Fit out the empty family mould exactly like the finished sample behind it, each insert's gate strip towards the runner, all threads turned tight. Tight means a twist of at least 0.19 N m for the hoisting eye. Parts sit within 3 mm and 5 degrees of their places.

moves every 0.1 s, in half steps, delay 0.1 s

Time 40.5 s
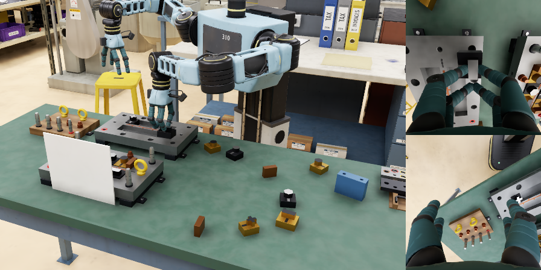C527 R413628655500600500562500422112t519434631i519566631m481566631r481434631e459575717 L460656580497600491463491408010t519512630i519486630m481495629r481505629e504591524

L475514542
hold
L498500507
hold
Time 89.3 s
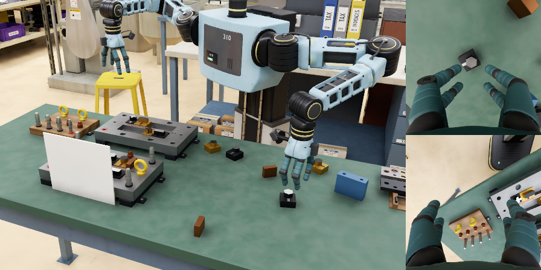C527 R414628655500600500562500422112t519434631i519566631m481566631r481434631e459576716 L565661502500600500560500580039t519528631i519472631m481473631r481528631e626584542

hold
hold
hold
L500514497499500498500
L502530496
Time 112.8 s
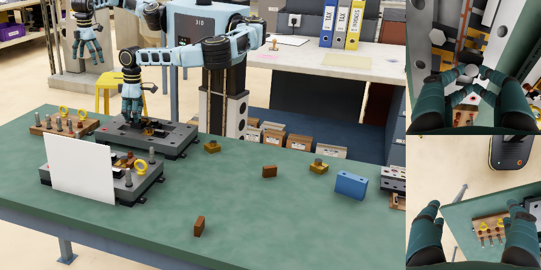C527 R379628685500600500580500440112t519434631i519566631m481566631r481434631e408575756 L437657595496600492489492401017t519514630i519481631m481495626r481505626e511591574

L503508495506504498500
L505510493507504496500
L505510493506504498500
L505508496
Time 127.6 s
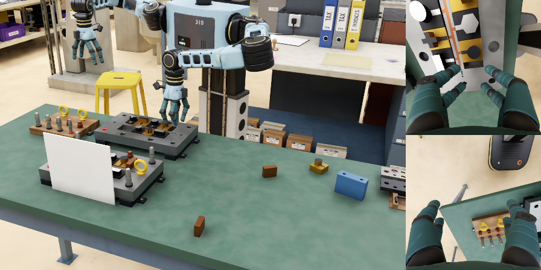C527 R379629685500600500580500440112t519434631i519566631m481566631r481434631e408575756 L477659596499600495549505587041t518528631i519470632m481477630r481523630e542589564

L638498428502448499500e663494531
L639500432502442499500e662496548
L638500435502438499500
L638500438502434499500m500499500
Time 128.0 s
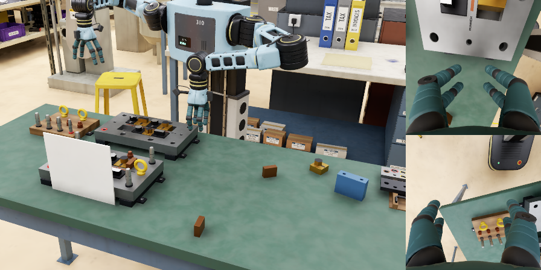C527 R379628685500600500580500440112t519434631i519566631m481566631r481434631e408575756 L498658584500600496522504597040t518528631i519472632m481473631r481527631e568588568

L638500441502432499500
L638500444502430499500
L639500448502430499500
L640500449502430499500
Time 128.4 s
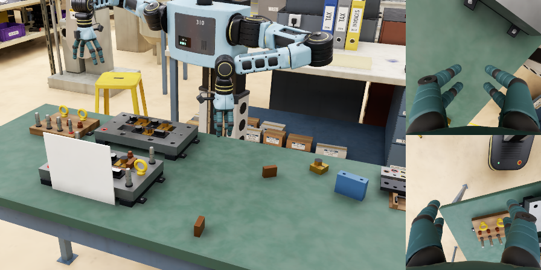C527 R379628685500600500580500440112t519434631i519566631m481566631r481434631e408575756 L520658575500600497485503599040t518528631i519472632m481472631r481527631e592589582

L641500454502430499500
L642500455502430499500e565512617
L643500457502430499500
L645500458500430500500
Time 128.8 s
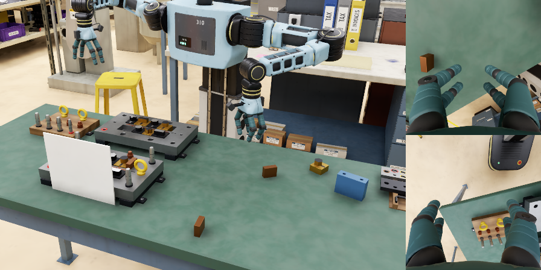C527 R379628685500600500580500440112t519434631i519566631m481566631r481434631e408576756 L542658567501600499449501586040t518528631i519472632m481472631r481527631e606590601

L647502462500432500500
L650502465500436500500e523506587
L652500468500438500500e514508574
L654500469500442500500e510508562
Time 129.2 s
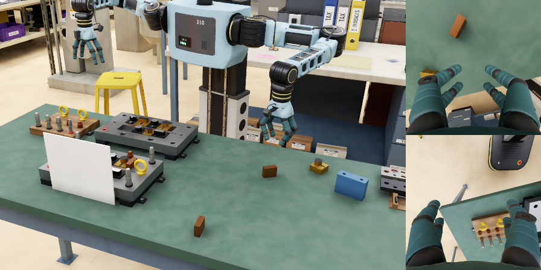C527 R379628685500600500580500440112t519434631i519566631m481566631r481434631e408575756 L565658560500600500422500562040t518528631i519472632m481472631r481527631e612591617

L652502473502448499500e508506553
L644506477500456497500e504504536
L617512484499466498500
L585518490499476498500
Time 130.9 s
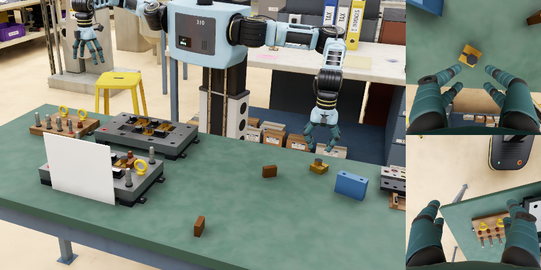C527 R379628685500600500580500440112t519434631i519566631m481566631r481434631e408576756 L596661555500600500405500531040t518528631i519472632m481472631r481527631e614593628

L503532497500498500500
L502550496
L502560496e497512484
L502554499
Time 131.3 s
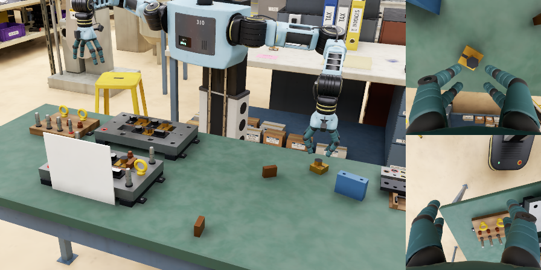C527 R379628685500600500580500440112t519434631i519566631m481566631r481434631e408576756 L596666554500600500405500530040t518528631i519472632m481472631r481527631e614593626

L502542499
L501524502
L501512502
L501504502500500500500
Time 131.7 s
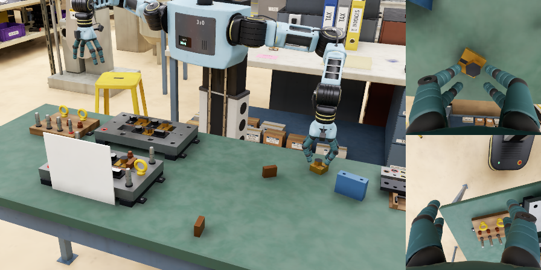C527 R380628685500600500580500440112t519434631i519566631m481566631r481434631e408575756 L596673554500600500405500530040t518528631i519472632m481472631r481527631e613594624

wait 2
Lt500494500i500507499m500506500r500495500
Lt500488500i500513499m500512500r500489500
Lt500488500i500513500m500512500r500489500
Lt500490500i500512500m500511500r500489500
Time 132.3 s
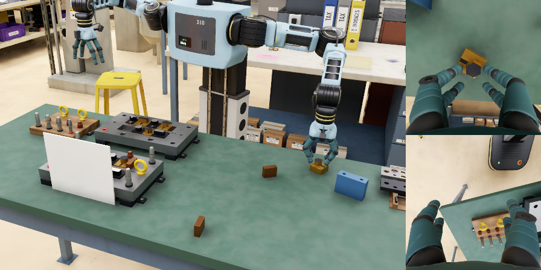C527 R379628685500600500580500440112t519434631i519566631m481566631r481434631e408575756 L596673554500600500405500530030t518522631i519476631m481477631r481524631e613594624

Lt500494498i500508497m500509497r500492497
Lt500486493i500522489m500520490r500481491
L500502500t500478487i500534479m500529481r500472482
Lt501477488m500524484
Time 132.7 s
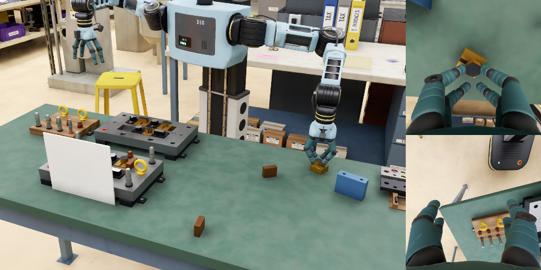C527 R379628685500600500580500440112t519434631i519566631m481566631r481434631e408575756 L596673554500600500405500530018t518517631i519482631m481494627r481507627e613594624

Lt501475488i500535480m500521487r500478487
L498496501m500521487
L498490501i500535480
L498472501500496500500
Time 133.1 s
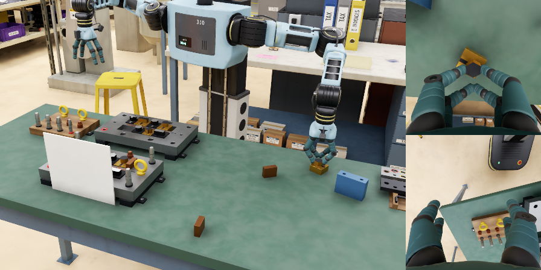C527 R380628685500600500580500440112t519434631i519566631m481566631r481434631e408575756 L596673554500600500405500530017t519516630i519483630m481495626r481506626e613594624

L496448501500492500500
L480416504500484500500e503492516
L457388507500478500500i500537478e503492516
L419388515501470502500e501496504
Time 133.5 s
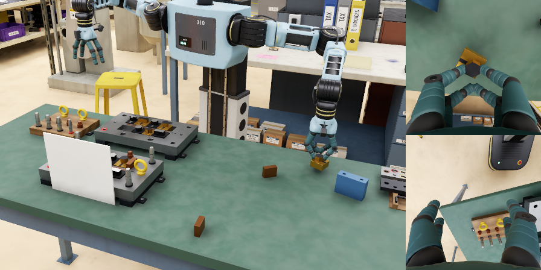C527 R380628684500600500580500440112t519434631i519566631m481566631r481434631e408576756 L596667554500600500403500526017t519516630i519482631m481495626r481505626e614593626

L386406522501464502500e497500484
L358440526501458502500e496500467
L345468529501454502500e493500451
L338486533501450502500e488498432
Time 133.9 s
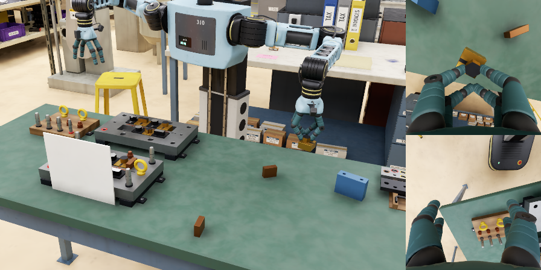C527 R380628685500600500580500440112t519434631i519566631m481566631r481434631e408576756 L580652557500600500400499508017t519516630i519482631m481495626r481505626e614593625

L336494534503448503500e481498417
L337498536501446504500e475492407
L339498537501444504500e462492394
L340498539501442504500
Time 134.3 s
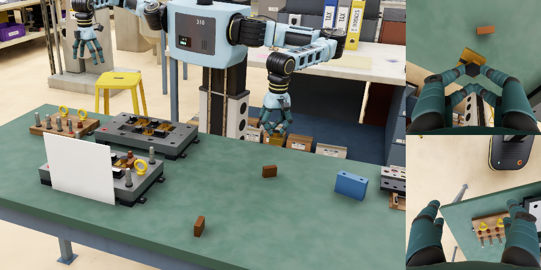C527 R379628685500600500580500440112t519434631i519566631m481566631r481434631e408575756 L555651561499600501402499480017t519516630i519482631m481495626r481505626e611592613

L340496539501440504500t499477489i501537478
L341496540498440504500
L343498542498440504500i501537478
L341498543498440504500i501537477
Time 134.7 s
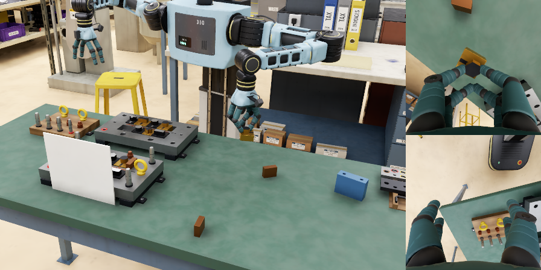C527 R379628685500600500580500440112t519434631i519566631m481566631r481434631e408575756 L530651567498600500413498450017t518516630i519482631m481495626r481505626e602590594

L342496545499438506500i501537477
L342496545499438506500i501537477e355476399
L344496546499440506500i501537477
L342498547498440504500i501537477
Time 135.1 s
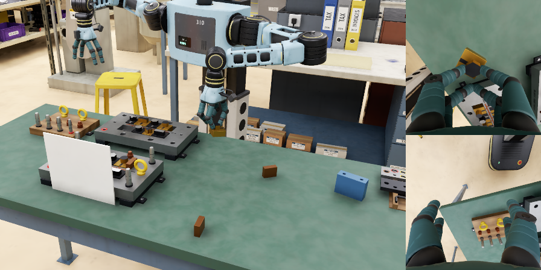C527 R379628684500600500580500440112t519434631i519566631m481566631r481434631e408575756 L501651574496600499438497422017t518516630i519482631m481495626r481505626e576586572

L342496547498442504500i501537477
L342496550498442504500i501537477
L340496551498444504500i501537477
L341496553498446504500i501537477
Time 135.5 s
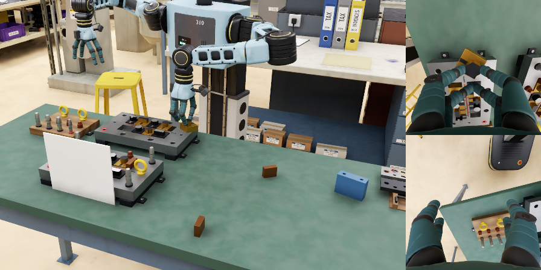C527 R379628685500600500580500440112t519434631i519566631m481566631r481434631e408575756 L476651581496600496466495406017t518516630i519482631m481495626r481505626e548585564

L340496554497450503500t500477490i501537477e325498520
L340498554495452504500i501537477e329500538
L340500554495456504500i501537477e334506554
L346508555497460505500i501537477e347514566
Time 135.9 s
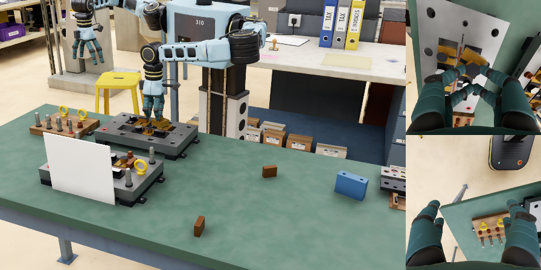C527 R379628685500600500580500440112t519434631i519566631m481566631r481434631e408575756 L454651588497600495490494401017t518516630i519482631m481495626r481505626e527585567

L357516553498466504500i501537477e359516577
L392528542498474504500i501537477e394520567
L430534529498482504500i501537477
L466526515i501537477
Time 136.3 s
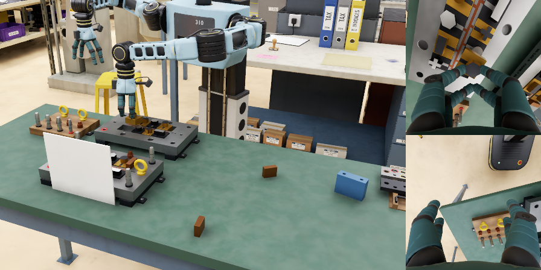C527 R379629685500600500580500440112t519434631i519566631m481566631r481434631e408575756 L429654596498600493511493401017t518516630i519482631m481495626r481505626e502588580

L487514506i501537477
Li501537477
Li501537477
Li501537477
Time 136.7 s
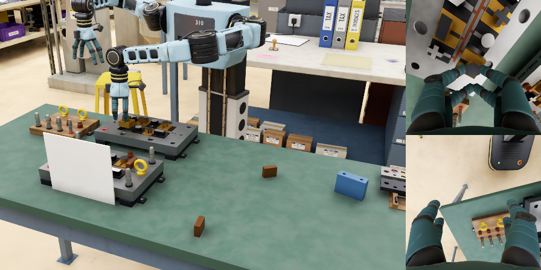C527 R379628685500600500580500440112t519434631i519566631m481566631r481434631e408576756 L426657597497600492514493401017t518516630i519482631m481495626r481505626e501589581

Li501537477
Li501537477
Li501537477
L506494501i501537477
Li501537477
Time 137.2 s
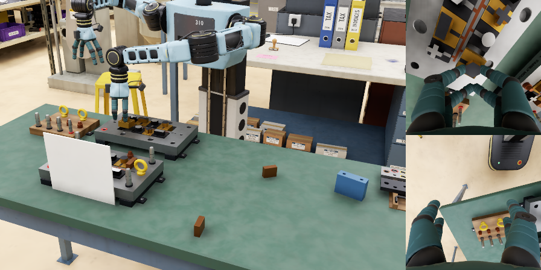C527 R379628685500600500580500440112t519434631i519566631m481566631r481434631e408576756 L426657597497600492514493401017t518516630i519482631m481495626r481505626e501589581

L506496501i501537477
Li501537477
Li501537477
Li501537477
Li501537476
L506498501502498499500i501538476
L507502499502498496500i501538476
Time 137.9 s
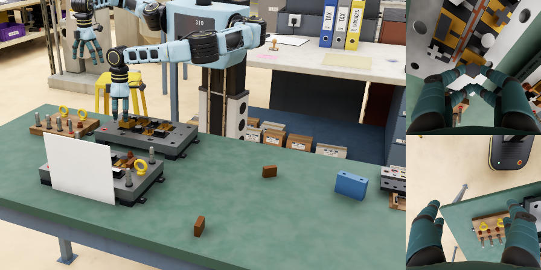C527 R379628685500600500580500440112t519434631i519566631m481566631r481434631e408576756 L426657597496600492514493401017t518516630i519482631m481495626r481505626e501589581

L509506498503498495500i501537476
L509508495506498495500i501537476
L507508496505498496500
L506506498
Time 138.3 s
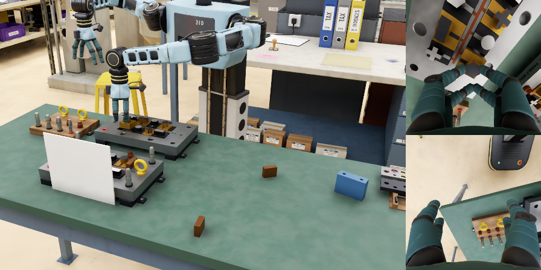C527 R379628685500600500580500440112t519434631i519566631m481566631r481434631e408576756 L427659597499600494515494401017t518516630i519482631m481495626r481505626e501590581

L504504502
L504502505
L505504503503500497500
L503506500506500498500
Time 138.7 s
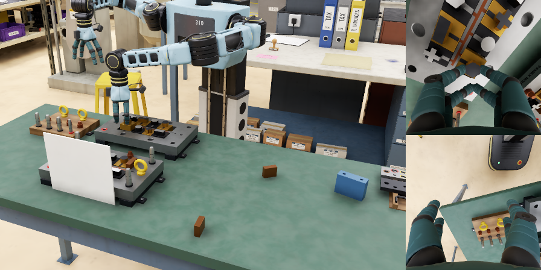C527 R379628685500600500580500440112t519434631i519566631m481566631r481434631e408576756 L427660597500600495515495401017t518516630i519482631m481495626r481505626e501591581

L503510497510500497500
L503512497512500495500
L503514497512500495500i501536478
L502510499
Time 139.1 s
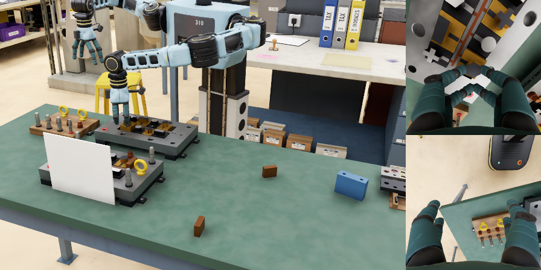C527 R379629685500600500580500440112t519434631i519566631m481566631r481434631e408576756 L427662596502600499515499401017t518517631i519483630m481495626r481506626e500593581

L502510499
L504508499
L504506499
L506504498
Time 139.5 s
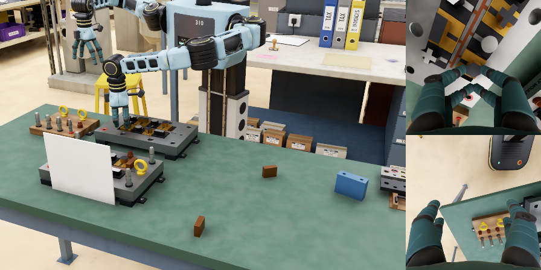C527 R379628685500600500580500440112t519434631i519566631m481566631r481434631e408576756 L427664596503600503515502401017t518517631i519483630m481495626r481506626e500594582

L507502499
L509500498
L509498498502500499500
hold
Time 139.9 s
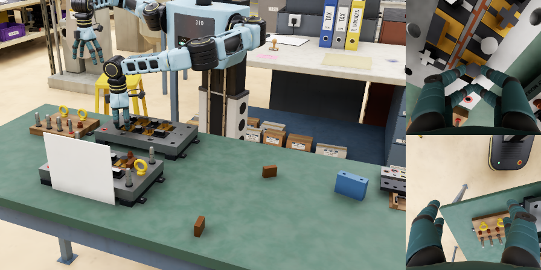C527 R379628685500600500580500440112t519434631i519566631m481566631r481434631e408576756 L427665596503600503515502401017t518517631i519483630m481495626r481505626e500595582

hold
hold
Lt501480491i501532482m500519489r500481489
Lt500491497i500515494m500508496r500492496
L507496499t500501500i500499500m500499500r500501500
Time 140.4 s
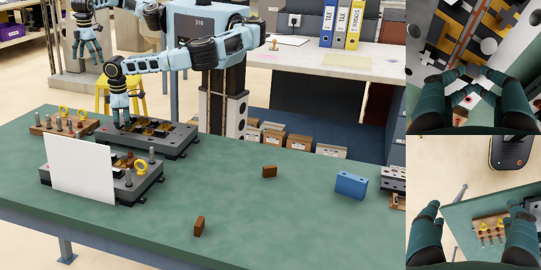C527 R379629685500600500580500440112t519434631i519566631m481566631r481434631e408576756 L427665596503600503515503401018t518516631i519482630m481495627r481506627e500595582

L507490499t500503500i500497500m500497500r500503500
L509474498t500505500i500497500m500496500r500504500
L516458494498496501500t500515500i500487500m500482503r500517503
L547454479498488501500t500519500i500478499m500474504r500526504
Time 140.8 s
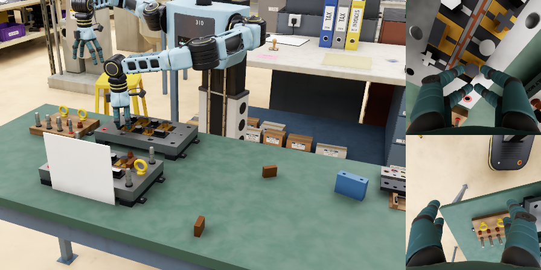C527 R379628685500600500580500440112t519434631i519566631m481566631r481434631e408576756 L428663595503600503516503401026t518520631i519478631m481492627r481509627e501594581

L588460462500478500500t501515500i500484499m500475503r500524503
L623474445500468500500i500492500m500483502r500517502
L644486436500458500500i500499500
L651494432500452500500i500501500m500495500
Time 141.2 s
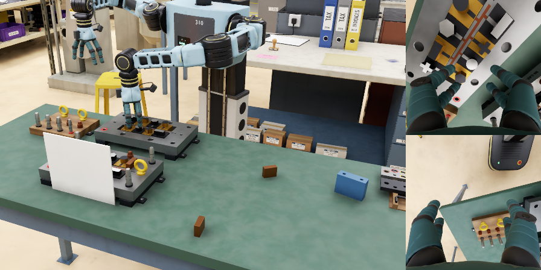C527 R379629685500600500580500440112t519434631i519566631m481566631r481434631e408576756 L441657589502600503527502404060t519537631i519461631m481466631r481534631e512590573

L651498432502448499500i500501500r500502500
L650500433502444499500
L648500435502442499500m500499500
L646502434500438497500r500501500
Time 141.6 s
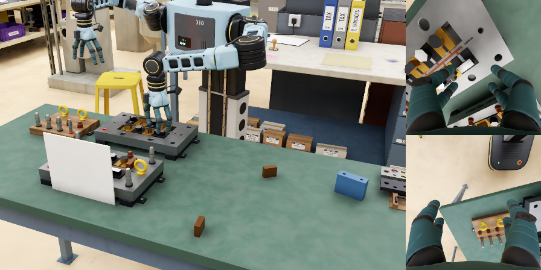C527 R379628685500600500580500440112t519434631i519566631m481566631r481434631e408576756 L464656578500600503553503416059t519537631i519462631m481463631r481537631e536588565

L646502434500436497500
L646502434499436498500
L646500434499436498500
L644500436499436498500e632498547
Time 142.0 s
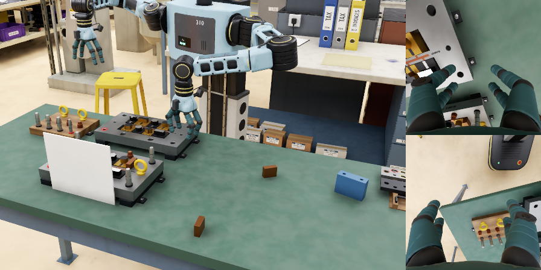C527 R379628685500600500580500440112t519434631i519566631m481566631r481434631e408576756 L487657567499600502579503439059t519538631i519462631m481462631r481537631e560589566

L644500436500434497500e620498554
L644502436500436497500e612498560
L646502434500436497500
L647502436497438497500
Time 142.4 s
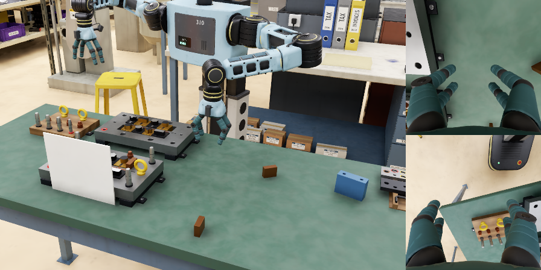C527 R379628685500600500580500440112t519434631i519566631m481566631r481434631e408575756 L509657557498600502595502470059t519538631i519462631m481462631r481537631e581588574

L648502435497440497500
L650502433497444497500
L651502432500448497500
L647508433500454497500
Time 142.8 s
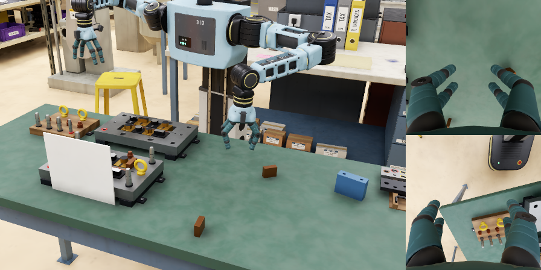C527 R379628685500600500580500440112t519434631i519566631m481566631r481434631e408576756 L532657546498600501600502502059t519538631i519462631m481462631r481537631e595589585

L638514438499458498500
L608524452497468497500
L577530468497478497500
L546524483
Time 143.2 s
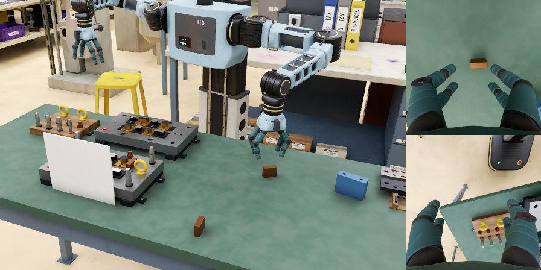C527 R379628685500600500580500440112t519434631i519566631m481566631r481434631e408576756 L552659536499600500597501523059t519538631i519462631m481462631r481537631e601589593

L522514492
hold
hold
hold
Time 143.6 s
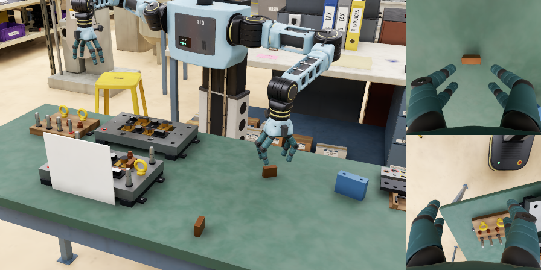C527 R379628685500600500580500440112t519434631i519566631m481566631r481434631e408576756 L556662535500600500596500526059t519538631i519462631m481462631r481537631e602589594

hold
hold
hold
L497500503
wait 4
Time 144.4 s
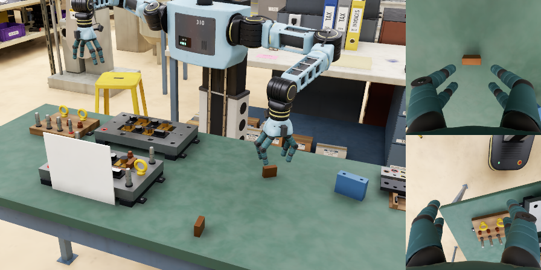C527 R379628685500600500580500440112t519434631i519566631m481566631r481434631e408576756 L556662535500600500597500526059t519538631i519462631m481462631r481537631e602589594

L498514501
L497530500
L496548498500498500500
L497556500
L498552501
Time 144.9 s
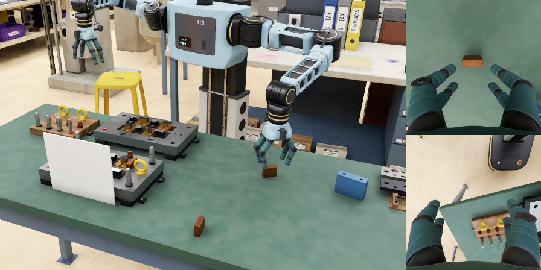C527 R379628685500600500580500440112t519434631i519566631m481566631r481434631e408576756 L555666534500600500596500526059t519538631i519462631m481462631r481537631e601589592

L498540501
L500524503
hold
hold
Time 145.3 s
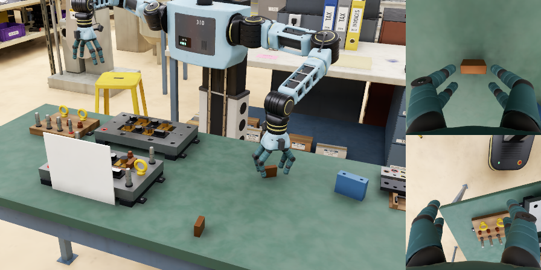C527 R379628684500600500580500440112t519434631i519566631m481566631r481434631e408576756 L555673534500600500596500527059t519538631i519462631m481462631r481537631e599590590

hold
hold
Lt500488500i500512500m500512500r500488500
hold
Lt500488500i500512500m500512500r500488500
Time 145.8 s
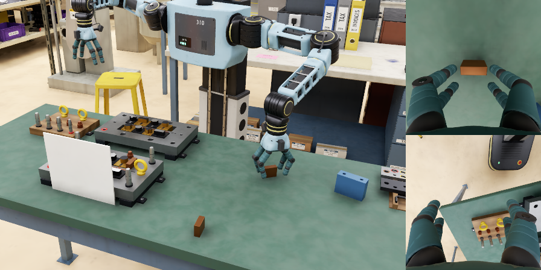C527 R379628685500600500580500440112t519434631i519566631m481566631r481434631e408576756 L555674534500600500596500527049t519532631i519467631m481467631r481533632e599590590

Lt500498500i500503500m500503500r500496499
Lt500490497i500516496m500515496r500485495
Lt500480493i500531489m500528489r500472489
Lt500476490i500537483m500533484r500468484
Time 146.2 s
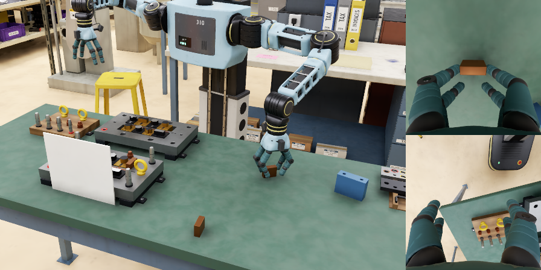C527 R379628685500600500580500440112t519434631i519566631m481566631r481434631e408576756 L555674534500600500596500527039t519527631i519472631m481479630r481520629e599590590

Lt500477491m500523488r500478488
L501496502t500474491i500539483m500514493r500486493
L501494502t500476492i500537484m500511495r500489495
L501482502500502500500t500477493i500535486m500510496r500490496
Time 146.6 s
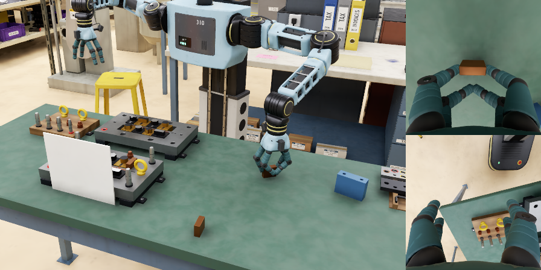C527 R379628684500600500580500440112t519434631i519566631m481566631r481434631e408576756 L555674534500600500596500527037t519525630i519472631m481494624r481505624e599590590

L500464503500506500500t500479493i500534487m500508496r500492496
L491434508500514500500t500480494i500532488m500507497r500493497
L477402513502522499500t500481495i500530490m500506498r500494498
L451388525502532499500t500482495i500529490m500504498r500496498
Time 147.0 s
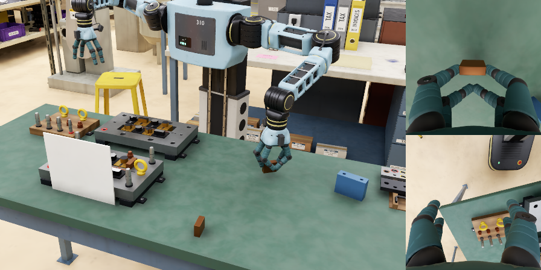C527 R379628684500600500580500440112t519434631i519566631m481566631r481434631e408576756 L554668535500600500597500523037t519525630i519472631m481494625r481506625e600590591

L421396542502542499500i500528491m500503499r500497499
L394422557500550497500t500484496i500526492m500502499r500498499
L376452566500556497500t500486496i500524493m500501500r500499500
L367476571502560499500i500523493m500499500r500501500
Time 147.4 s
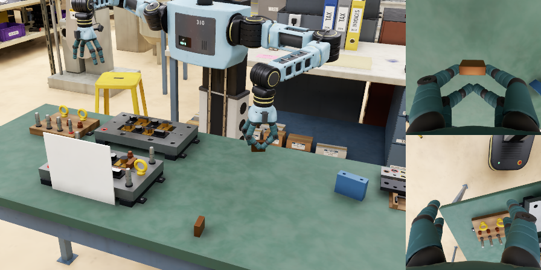C527 R379628685500600500580500440112t519434631i519566631m481566631r481434631e408576756 L539652542501600499600499496038t519526631i519471631m481493626r481506626e598589589

Re500502500 L364490574502562499500t500487497i500522494r500501501e442496439
L365496575502564499500i500521494m500498500r500502500e432494434
L366498574500566500500t500488497e420490431
L368498573500568500500r500501500e408490436
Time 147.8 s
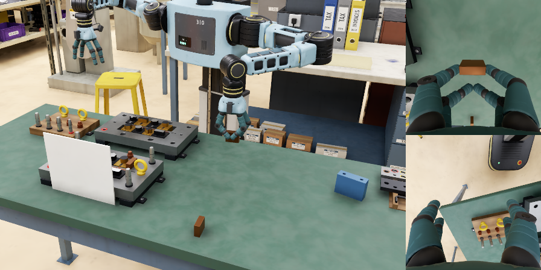C527 R379628685500600500580500440112t519434631i519566631m481566631r481434631e408576756 L518651553503600499593497463038t519526631i519471631m481491626r481508626e588588579

L368498573500570500500t500487497i500522494e398490436
L368498573500570500500t500486496i500523493m500502500r500498500e386488441
L370498571500570500500i500524492
L370498571500570500500i500524493
